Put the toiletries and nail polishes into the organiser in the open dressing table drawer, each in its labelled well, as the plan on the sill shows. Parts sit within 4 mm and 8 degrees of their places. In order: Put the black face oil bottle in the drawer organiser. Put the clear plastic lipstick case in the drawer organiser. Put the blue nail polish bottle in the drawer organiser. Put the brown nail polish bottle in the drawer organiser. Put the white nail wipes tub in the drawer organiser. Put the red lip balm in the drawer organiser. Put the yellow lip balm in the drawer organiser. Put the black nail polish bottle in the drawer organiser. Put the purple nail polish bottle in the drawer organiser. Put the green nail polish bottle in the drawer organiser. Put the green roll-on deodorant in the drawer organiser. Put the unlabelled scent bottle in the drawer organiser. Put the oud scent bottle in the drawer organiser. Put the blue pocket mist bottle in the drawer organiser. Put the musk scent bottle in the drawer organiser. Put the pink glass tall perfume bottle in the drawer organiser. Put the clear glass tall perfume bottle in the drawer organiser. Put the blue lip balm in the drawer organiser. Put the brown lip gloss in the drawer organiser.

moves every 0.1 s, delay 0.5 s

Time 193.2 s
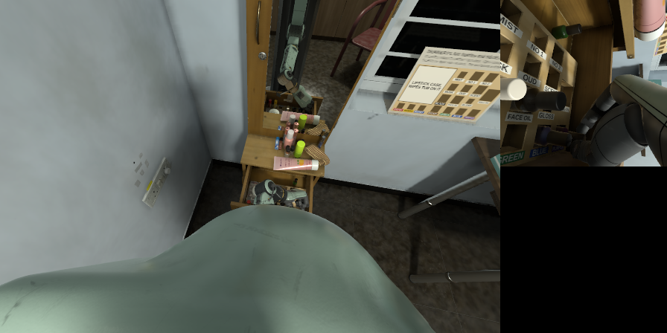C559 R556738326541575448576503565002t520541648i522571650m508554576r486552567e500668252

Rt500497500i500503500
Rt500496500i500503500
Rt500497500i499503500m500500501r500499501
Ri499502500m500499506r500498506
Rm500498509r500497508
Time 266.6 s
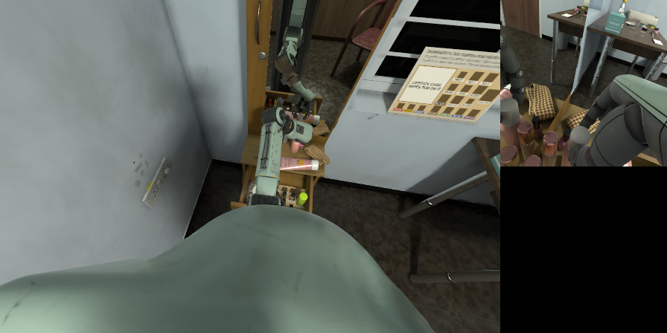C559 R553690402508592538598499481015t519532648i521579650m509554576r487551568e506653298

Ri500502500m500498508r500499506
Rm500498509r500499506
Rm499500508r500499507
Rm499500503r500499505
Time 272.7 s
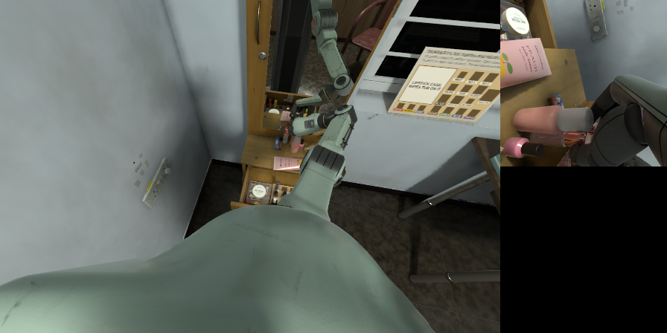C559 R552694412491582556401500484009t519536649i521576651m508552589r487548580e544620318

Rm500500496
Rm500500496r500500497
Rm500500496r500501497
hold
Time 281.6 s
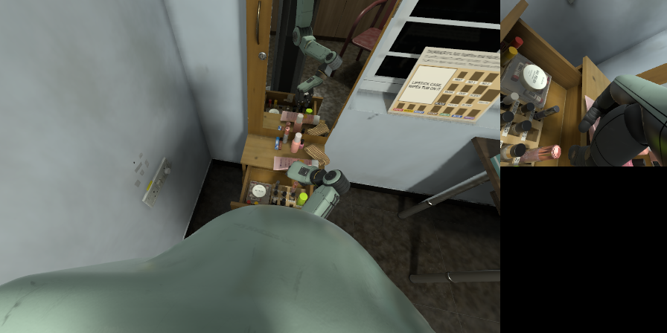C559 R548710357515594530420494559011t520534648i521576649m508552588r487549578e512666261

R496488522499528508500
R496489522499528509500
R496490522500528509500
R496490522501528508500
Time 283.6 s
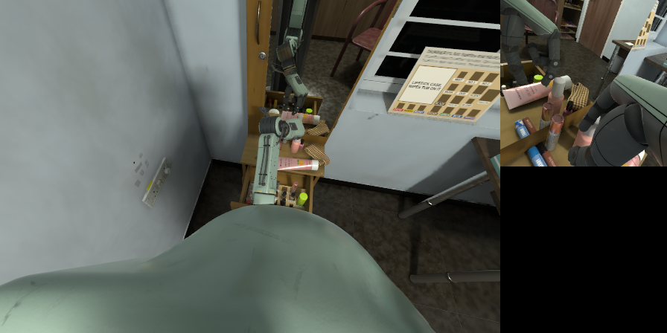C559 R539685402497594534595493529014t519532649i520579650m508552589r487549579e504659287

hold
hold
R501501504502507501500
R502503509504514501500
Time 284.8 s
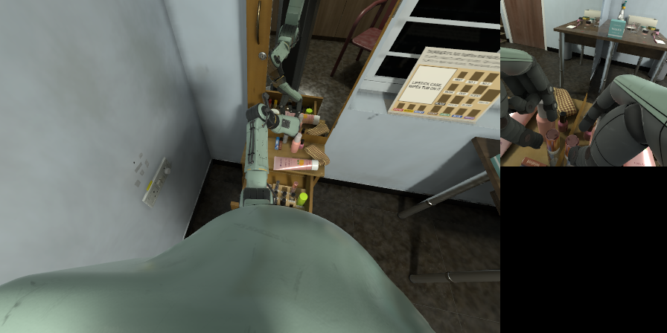C559 R541688413515587548597496477014t519532649i520579650m508552589r487549579e500649304

Rt500507500i500495500
Ri501495500
Rt500506500i501494500
Rt500503499i500496499
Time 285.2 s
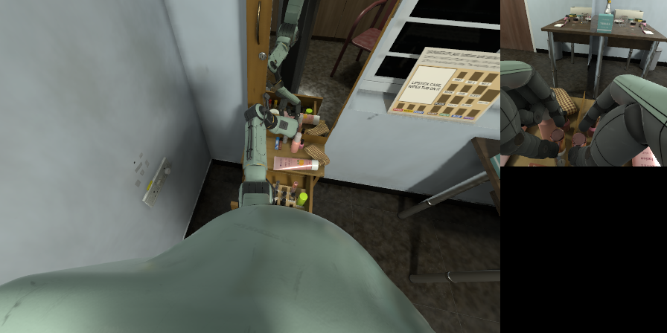C559 R542691416518585550595498469014t519532649i520579650m508552589r487549579e500647307

Rt501508497i501492497m500500498r500500498
Rt501512496i502488496m500500496r500500496
Rt501514496i502488496
Rm501500496r500500497
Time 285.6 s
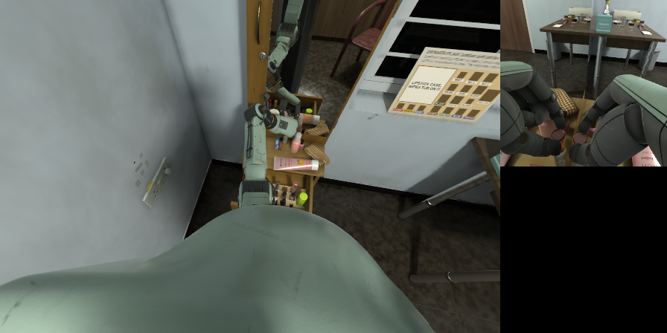C559 R542691416519585550595498468008t519537649i521576650m508552589r487549579e500646308

Rm501500496r500500497
Rr500500497
Rm500500496r500501497
Rm500500496r500501497
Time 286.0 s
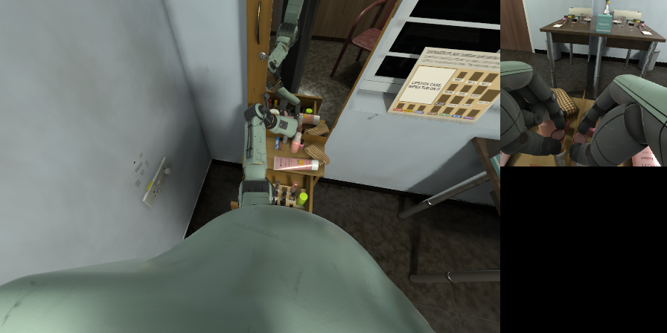C559 R542691416519585550595498468007t519537649i521575650m508552588r487549578e500646308

hold
Rm500501497r500501497
hold
hold
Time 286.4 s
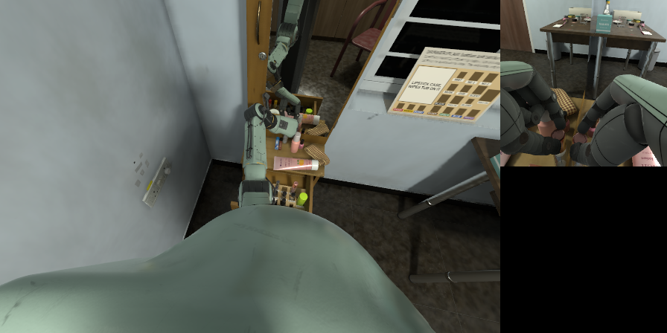C559 R542691416519585550595498468006t519538649i521574650m508552582r487549573e500646308

Rt502513497m501501499r500501498
hold
hold
hold
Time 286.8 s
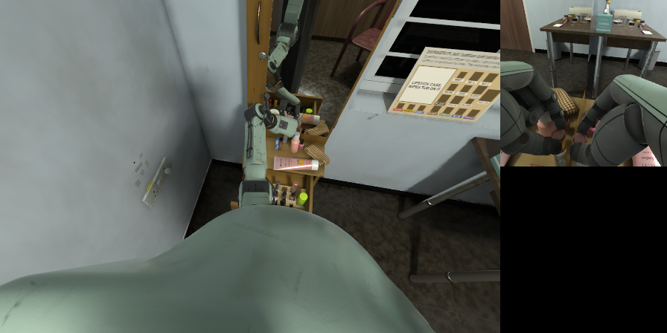C559 R542691416519585550595498468006t519538649i521574650m508552578r487550570e500646308

hold
hold
hold
hold
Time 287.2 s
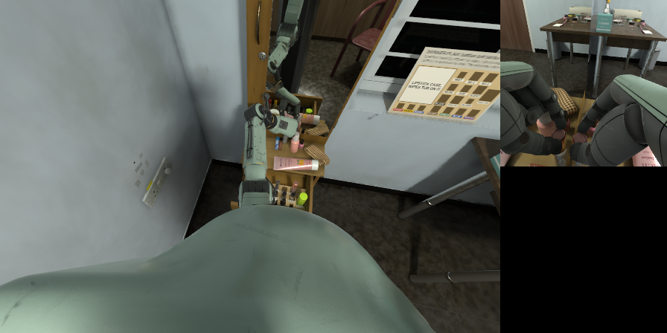C559 R542691416518585550595498468007t519538649i521574650m508553575r486551567e500647308

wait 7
R500505499
R500503499
R501501499
R501500499t501510497i501491498
R500499500t500503499i500497499
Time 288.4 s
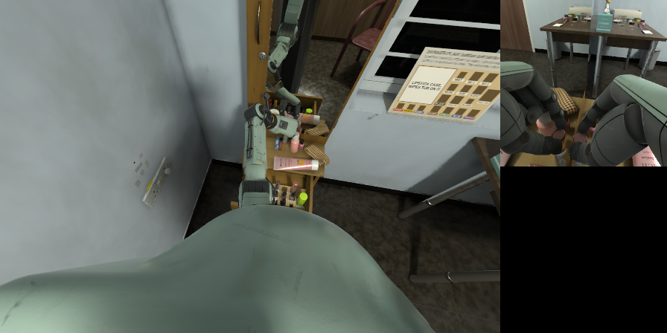C559 R542691416518585550595498468007t520538649i521575650m508554575r486551567e500647308

R500499500t500499500i500501500
hold
Rt500499500
Rt500499500i500501500
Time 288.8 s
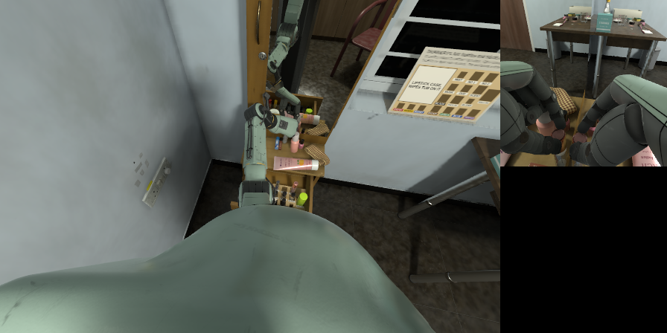C559 R542691416518585550595499468007t520538649i521575650m509554575r486551567e500647307

Rt501497500i500503500
Rt500493500i499506500m500499504r500499504
Rt500494500m499499507r500499506
Rm499500507r500499507
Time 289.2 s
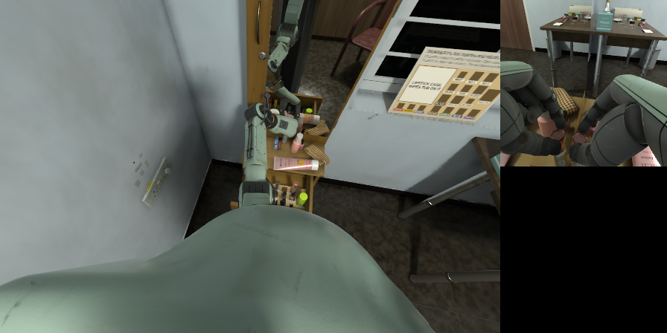C559 R542691415518585550595499468009t519537649i521576650m509554576r486551567e500647307

Rt500499500m499501506r500499507
Rm500501505r500499506
Ri500499500m500500503r500499504
Rm500500503r500499502
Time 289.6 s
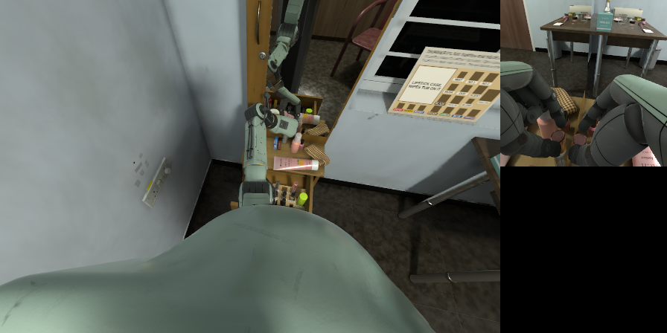C559 R542691415517585550595499468014t520533649i521580650m509553576r487551568e500647307

Rr500499501
Rm500500502
Rm500500502
hold
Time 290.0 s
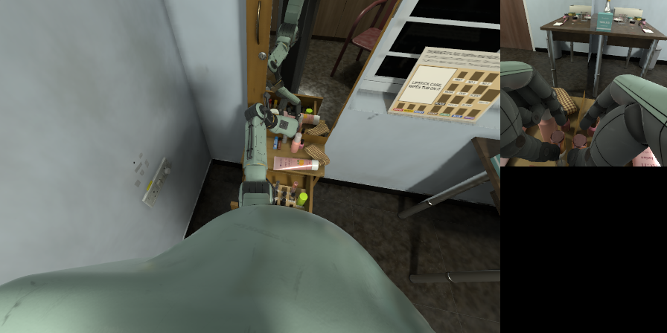C559 R542691415517585550595499468020t519529649i520583650m508553585r487549577e500647307

hold
R499503499501502498500m500500501
R498505499502503497500
R497506499501503497500
R497505500501502498500
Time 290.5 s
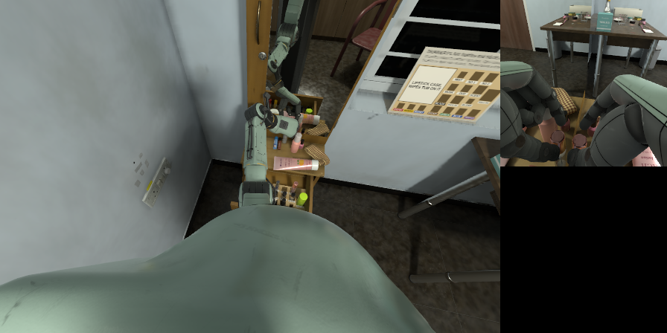C559 R542691415517585550595499468019t519529649i520583650m508553588r487548579e500647307

R498502500501501499500
hold
hold
hold
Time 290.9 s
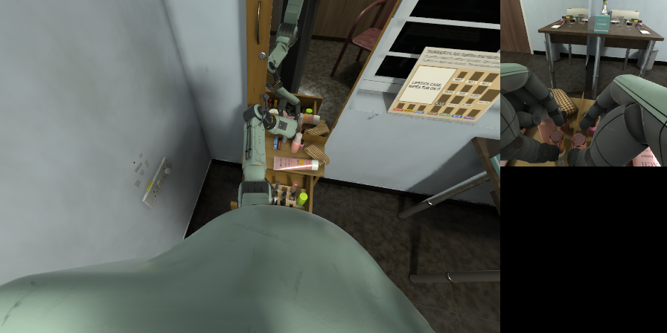C559 R542692415521583551594497466019t519529649i520582650m508553589r487548579e499647307

Rt500505500i500496500
Rt500506500i500494500
Rt500506500
Rt500505500i501494500
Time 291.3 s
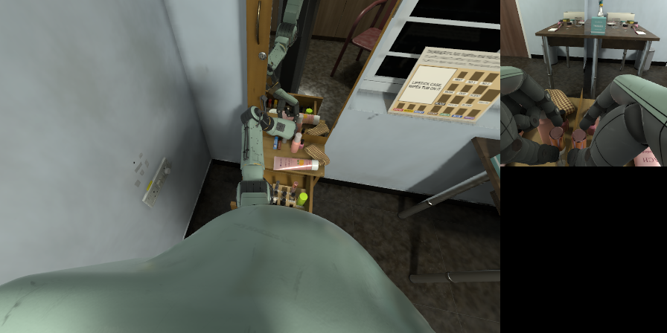C559 R541693415523582552593496464019t519529649i520582650m508553589r487548579e498647307

Rt500505500i501494500
Rt500502500i500499500
Rt500505498i500495498m500500499
Rt501510497i501491497m500500496r500500497
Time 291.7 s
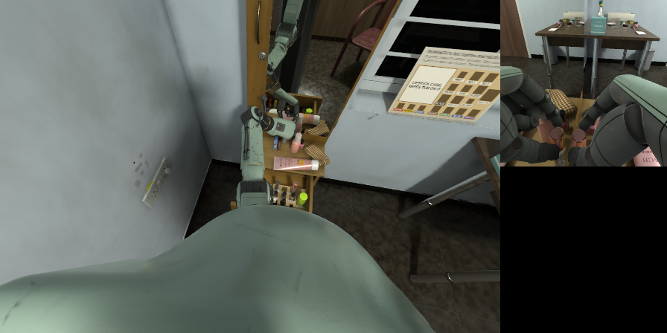C559 R541693415523582551593496464014t519533649i520579650m508553589r487548579e498647307

Rt501513496i502487496r500500496
Rm500500496
Rt501513496i502487496m500500496r500500497
Rm500500496r500500497
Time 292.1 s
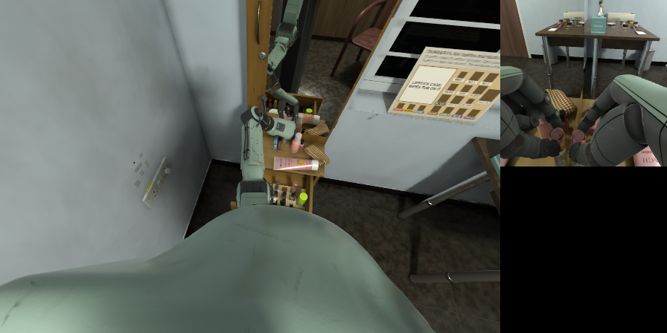C559 R541693415523582552593496464008t519536649i521576651m508553590r487548579e498647307

Rm500500496r500500497
Rm500500496r500501497
Rr500501497
R499497498499501499500m500500497r500501497
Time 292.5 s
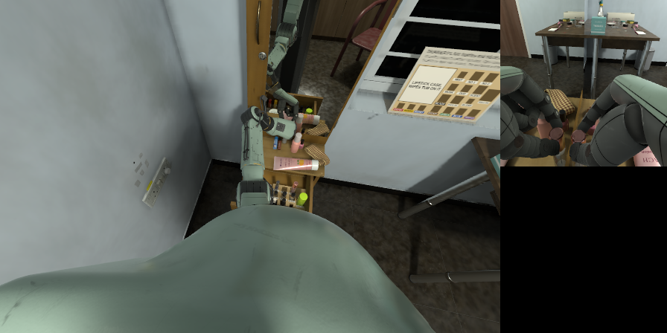C559 R541693415523582551593496464007t519538649i521574650m508553586r487548576e498647307

R497492494498502498500m500500497r500501497
R496485486497502498500
R496479475494502498500
R497476465492502498500m500501499r500502499
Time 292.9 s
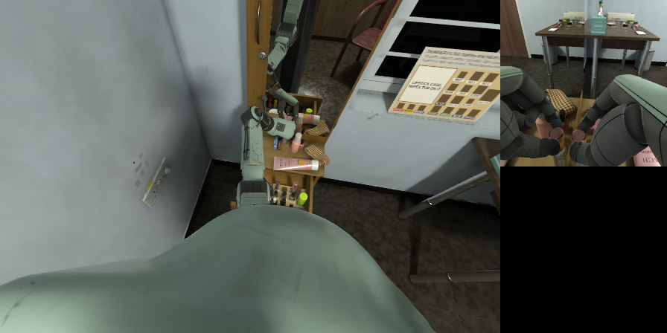C559 R541693415523582551593496464007t519538648i521574650m508553580r487549572e498647307

R498476457491502499500
R499480451491502500500
R501486447491502501500
R501496447492503501500
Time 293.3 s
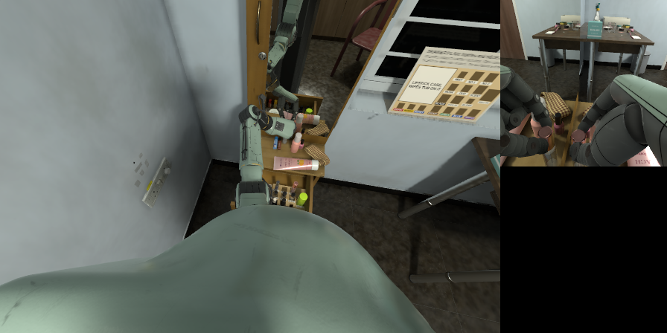C559 R540689412526583549592493462007t519538648i521574650m508553577r487550568e497647306

R502508448494504501500
R502523455498505501500
R501539466503506501500
R501550475507508500500
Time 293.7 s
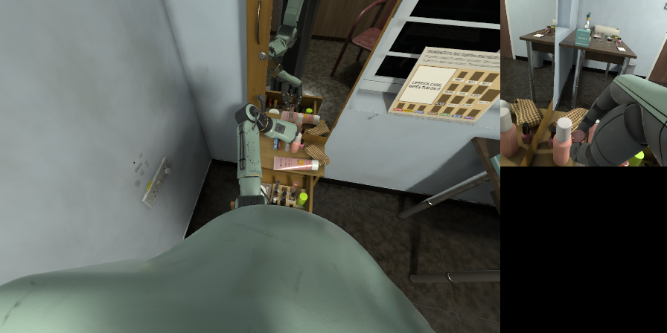C559 R539679393528588538591487461007t519538648i521574650m508554576r487552567e497654296

R501554480509508500500
R500553484509508499500
R500550487509507499500
R500542490508506499500
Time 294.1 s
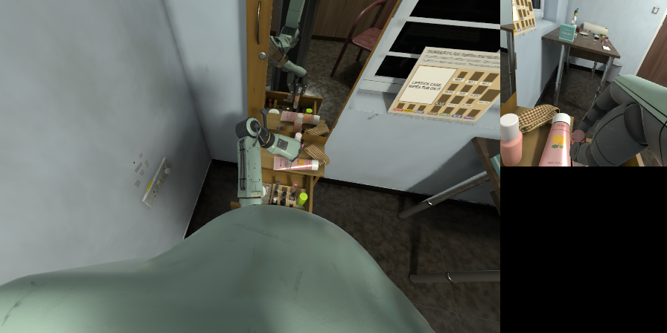C559 R540683371528591530590486458007t519538648i521574650m508554576r487552567e497661281

R500531492506505500500
R499518495503503500500
R499507498
hold
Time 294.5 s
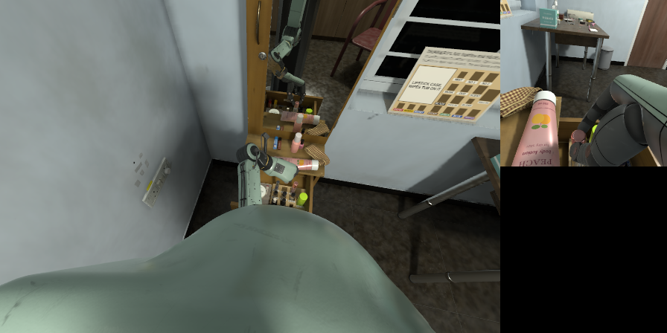C559 R540705362533587538584492446007t519538648i521574650m508554576r487552567e498665268

hold
hold
hold
R500501500501500500500
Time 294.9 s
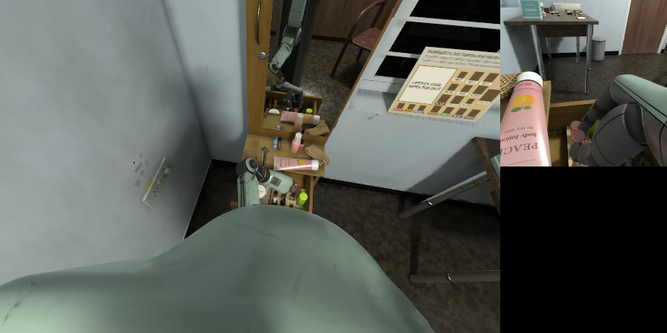C559 R540720359537583543579496439007t519538648i521574650m508554576r487552567e498666265

R500503500
R500504500
R500504500
R500504500
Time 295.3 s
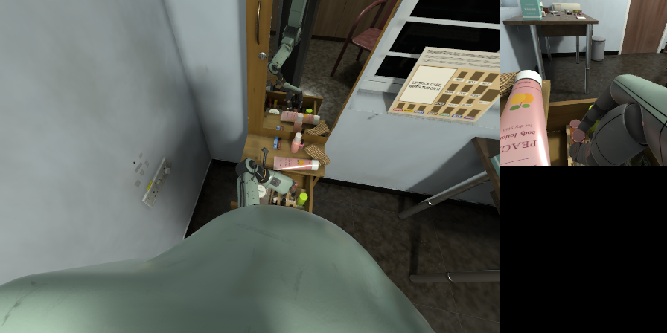C559 R540720359537583543580496439007t519538648i521574650m508554576r487552567e498666265

R500503500
hold
R500500500
Rt502512497
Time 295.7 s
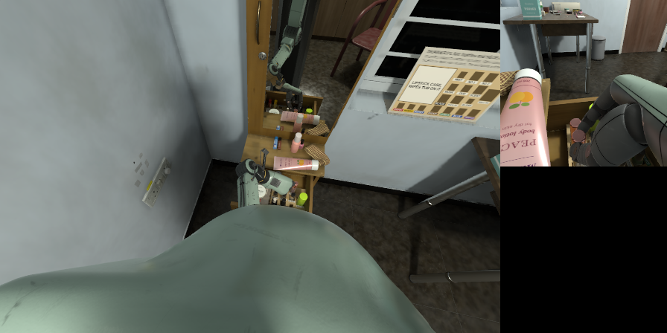C559 R540721359537582543580496439007t519538648i521574650m508554576r487552567e498666265

hold
R500501500
R500503500
R500506500
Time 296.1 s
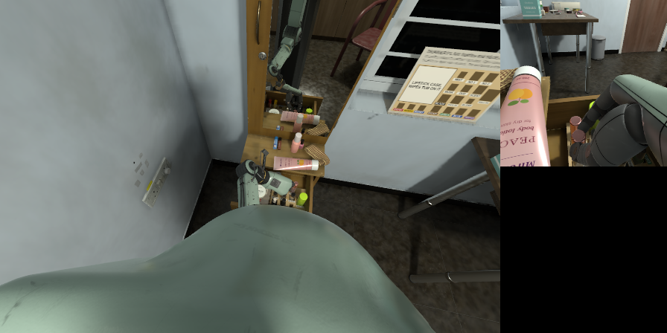C559 R540722359537582543579496439007t519538648i521574650m508554576r487552567e498666265

R500507500
R500506499
R500503499
R500502500
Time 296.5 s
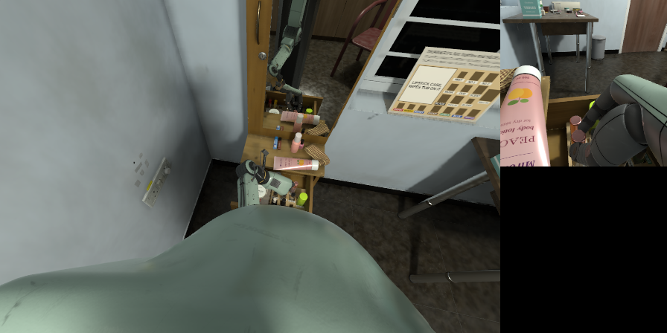C559 R540723359537582543579496439007t520538648i521574650m508554576r487552567e498666265

hold
hold
hold
R500501500
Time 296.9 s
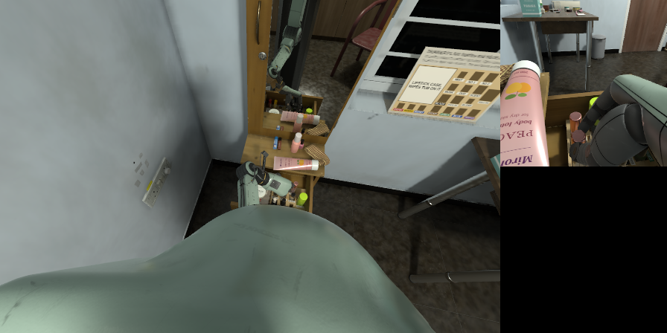C559 R540726359537582543580496439007t520538648i521574650m508554576r487552567e498666265

R500502500t501510498i501491498
R500502500t500503499i500497499
Rt500499500i500501500
hold
Rt500499500i500501500
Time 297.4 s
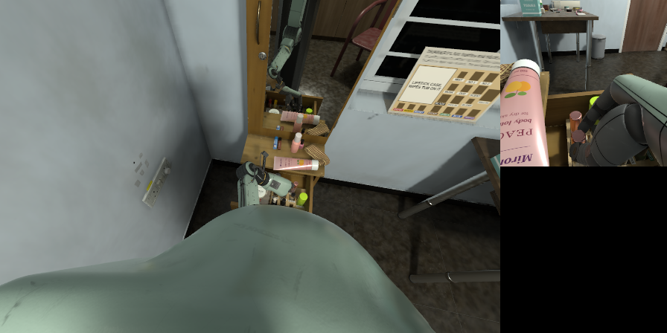C559 R540726359537582543580496439007t520538648i521574650m508554576r487552567e498666266

hold
Rt500497500i499503500
Rt500495500i499505500m500499503r500498503
Rm500498505r500497507
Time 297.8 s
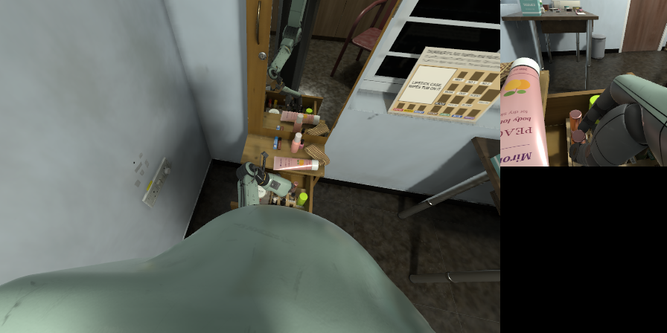C559 R540727359537582543579496439009t520537649i521575650m508554576r487552567e498666266

Rm500499509r500497508
Rm500501506r500499507
Rm500500504r500500505
Rm500500503
Rr500500502
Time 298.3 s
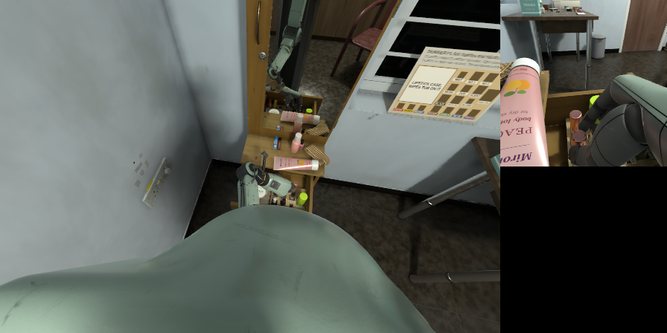C559 R540727359537582543580496439014t519533649i520579650m508554576r487551568e498666266

Rm499500503
Rm499500503
hold
R500498500
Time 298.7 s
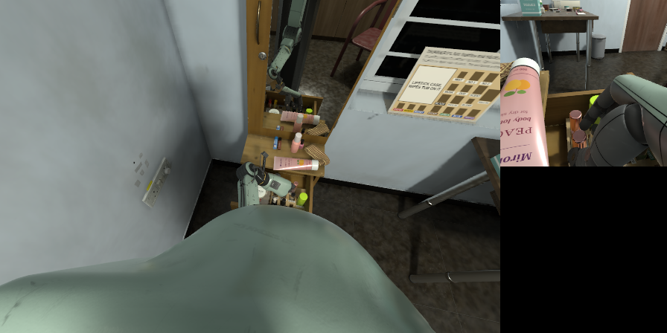C559 R540727359537582543580496439017t519531649i520582650m508553584r487549577e498666266

R499492499500499500500
R497484498499497501500
R495472500499494501500
R493462505498492501500
R490460516498490502500
R488463528497490502500t500502500i500497500
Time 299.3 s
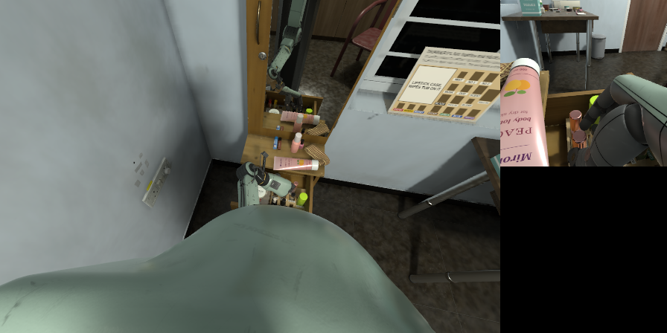C559 R540726359537582543580496439017t519531649i520582650m508552589r487549579e498666266

R488473538497491501500t500503499i500496499
R489484545497491500500t501508498i501492498m500500498r500500498
R491494549497491501500t500501500i500498500m500500501r500500501
R492500550497492502500t500503500i500496500m500500499r500500499
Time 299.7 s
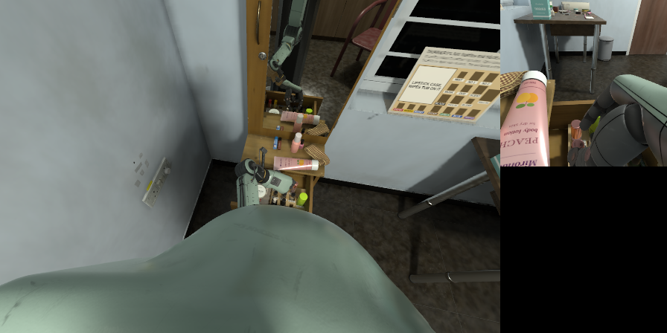C559 R538715360532584545584497446017t519531649i520582650m508552589r487549579e498667262

R493505548498491502500t500506499i501493499m500500497r500500497
R494509545498491502500t500498500i500502500m500500501r500500501
R496509536499493502500
R498507525499495502500t500494501
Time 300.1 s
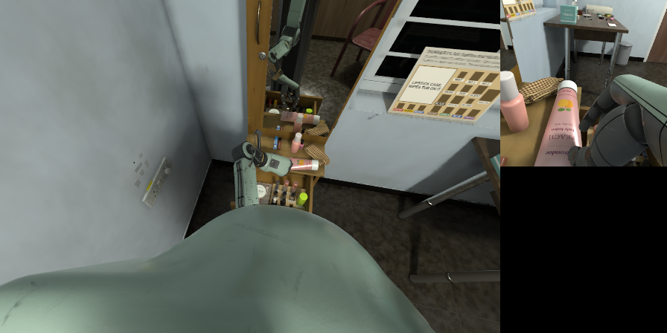C559 R533703372524586545591497458013t519533648i520579650m508552589r487549579e496664273

R499504512
R500501504t500499501
hold
hold
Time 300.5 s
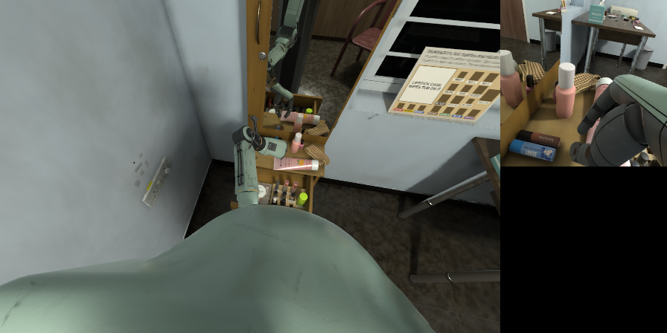C559 R529705396516589543596497472005t520539647i521573649m508552587r487549577e496657291

R500502507500499501500
R499504515500497501500
R499505518499497501500
R499505517499498501500
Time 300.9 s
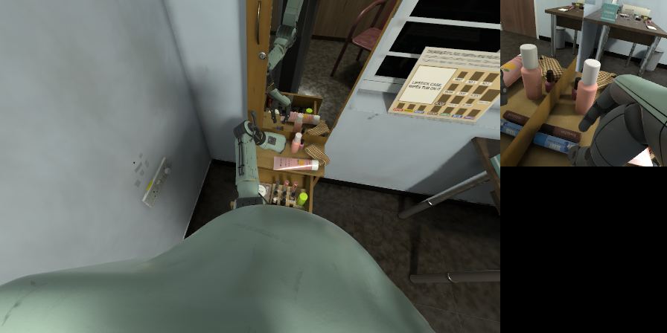C559 R528707403512590542597498476013t520533648i521578650m508552590r487549580e496654297

R499504515500498501500
R499504512500498501500
R498505508
R497507505500499500500
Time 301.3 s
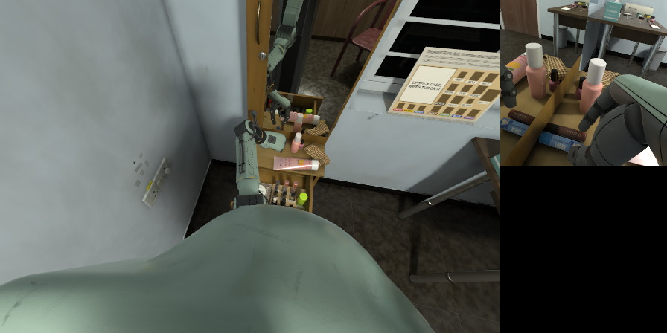C559 R528708406510590543598499478013t520533649i521578650m508552590r487549580e496652299

R496507502
R495505501
R495505501
R495506501
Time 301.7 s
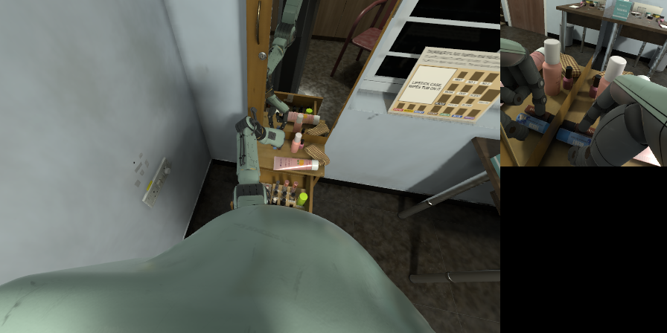C559 R527710413508590542598500481013t520533649i521578650m508552590r487549580e496648306

R496506500
R497507500
R497507500t500503500i499501500
Rt500506500
